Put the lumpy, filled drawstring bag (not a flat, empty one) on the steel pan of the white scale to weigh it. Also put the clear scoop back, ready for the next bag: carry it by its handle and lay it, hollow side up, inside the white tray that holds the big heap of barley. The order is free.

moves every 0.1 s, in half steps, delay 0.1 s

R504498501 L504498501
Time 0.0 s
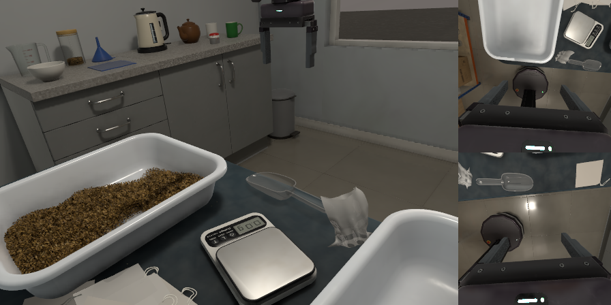C527 R526540436500600500429500571110e566451495 L574514336500600500429500571110e652415338

R502500498
R501502494498504500500
R501508486494508499500e489522504
R501516476491512496500e482538506
R502524464487516495500e476550505
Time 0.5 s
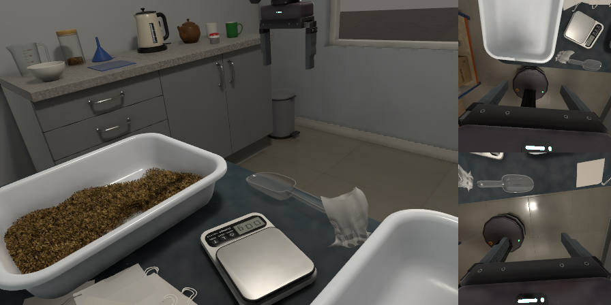C527 R525542434501600497432503573110e564455496 L574514336500600500429500571110e652415338

R503530451485518493500e471562504
R503532439484522490500e464566494 L502500498
R506534426484522490500e459568483
R509534414484522488500e453572471
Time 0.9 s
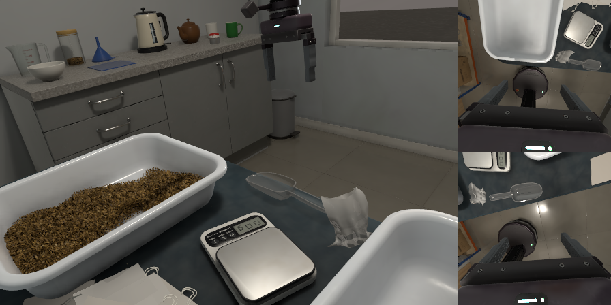C527 R525548424506599486443515581110e559465495 L574514336500600500429500571110e652415338

R513530403487520487500e447574462
R515526395488516487500e445572451
R518522391492514490500e444560438 L504498501
R522516390495512493500e447546427
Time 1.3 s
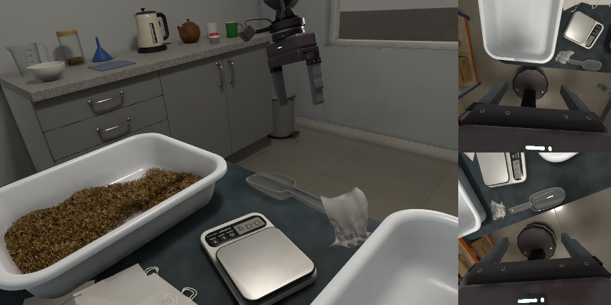C527 R527555403513596475458528586110e548481487 L574514336500600500429500571110e652416338

R523506395497510495500e450532419
R524502403500508498500e457520419
R522498411502508500500e462508420
R520496420503506503500e468500421
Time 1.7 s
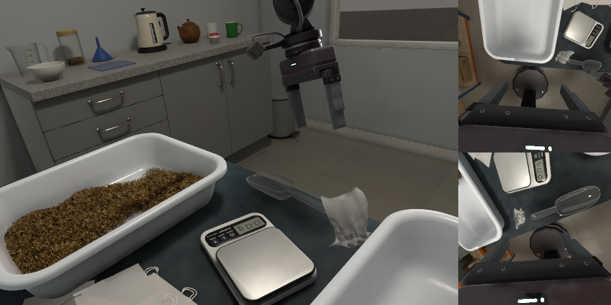C527 R532558380515595472466531589110e537488470 L574514336500600500429500571110e652415338

R517492434503504505500e475496427
R514492448503504507500e482490441
R511492459503502507500e488490452
R508492471501502504500e492492463
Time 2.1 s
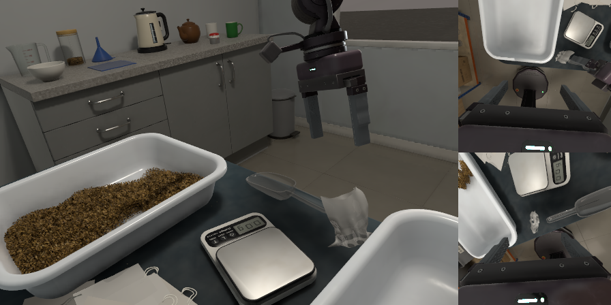C527 R535557363510596475469527591110e531487452 L574514336500600500429500571110e652415338

R505496485502502502500e495494476
hold
R502498500500500502500
hold
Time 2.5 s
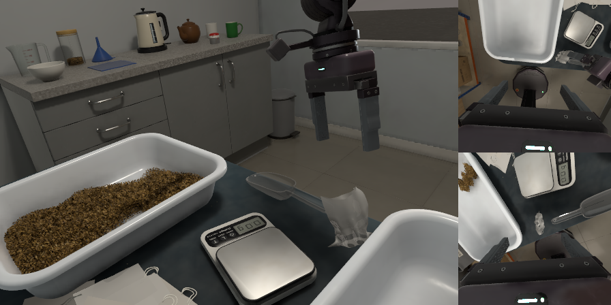C527 R536556360509597476469526592110e530486450 L574514336500600500429500571110e652415338

hold
hold
hold
R504498499
R506496499
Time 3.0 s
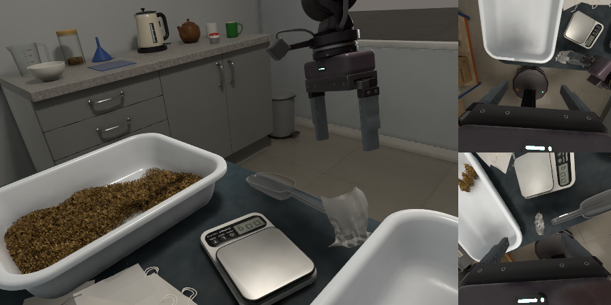C527 R536556360508597475469526592110e530486450 L574514336500600500429500571110e652415338

hold
hold
hold
R502516500500500500460
R502534500500500500460
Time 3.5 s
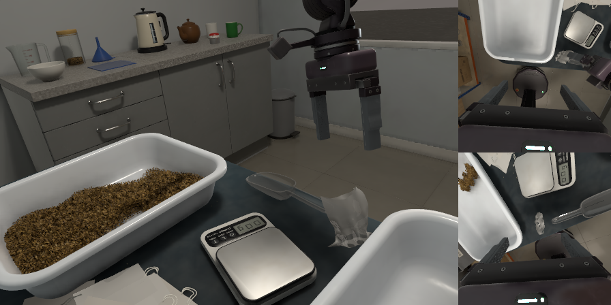C527 R536556360508597475469526592110e530486450 L574514336500600500429500571110e652415338

R502544500500500500460
R502546500
R504548501
R504546501500500500463
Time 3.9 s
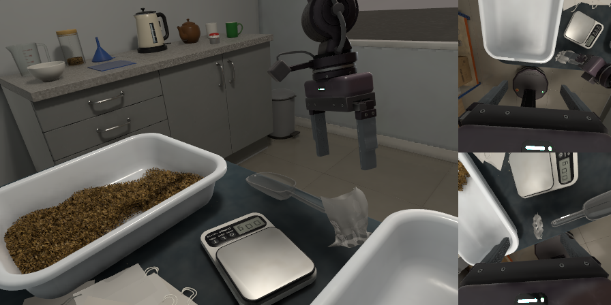C527 R536565360509597476469526592099e531489450 L574514336500600500429500571110e652415338

R504538501
R502528500
R502516500
hold
